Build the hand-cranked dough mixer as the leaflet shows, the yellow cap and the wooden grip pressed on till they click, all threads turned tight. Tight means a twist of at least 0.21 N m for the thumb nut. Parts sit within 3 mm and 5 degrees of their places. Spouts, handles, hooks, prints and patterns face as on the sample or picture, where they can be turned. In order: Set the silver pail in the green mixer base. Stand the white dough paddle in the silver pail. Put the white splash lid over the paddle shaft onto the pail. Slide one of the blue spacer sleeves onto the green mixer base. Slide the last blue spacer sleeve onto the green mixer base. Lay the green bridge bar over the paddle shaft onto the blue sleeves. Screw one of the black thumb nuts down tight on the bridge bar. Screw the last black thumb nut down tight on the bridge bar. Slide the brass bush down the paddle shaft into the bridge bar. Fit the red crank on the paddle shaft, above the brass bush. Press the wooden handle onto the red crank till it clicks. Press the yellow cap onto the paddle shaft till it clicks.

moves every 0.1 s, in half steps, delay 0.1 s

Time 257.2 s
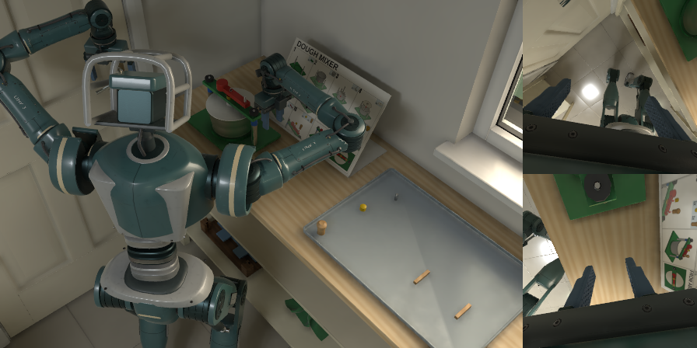C547 R506803581500600500575500566046e553761527 L388760585501600501599500483110e324719547

R559530417
R559530419
R559530419
R559528417
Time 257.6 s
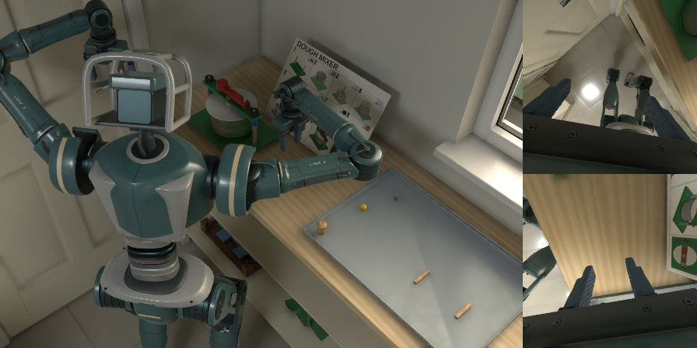C547 R519810563500600500575500566046e561765505 L388760585501600501599500483110e324719547

R557528415
R557528415
R557530415
R555530415
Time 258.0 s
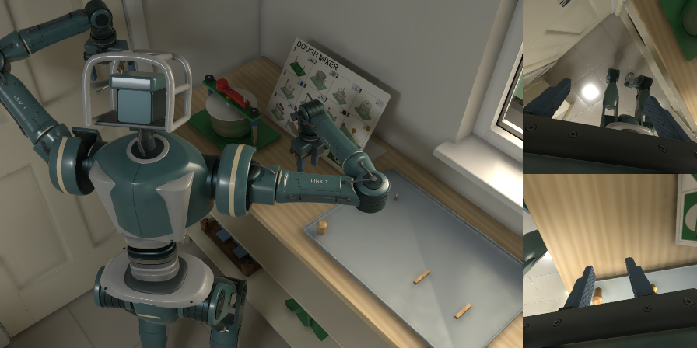C547 R533817543499600500575501566046e562766474 L388760585501600501599500483110e324719547

R554528413e465500385
R555528415e457500392
R555528415e450500399
R551528418
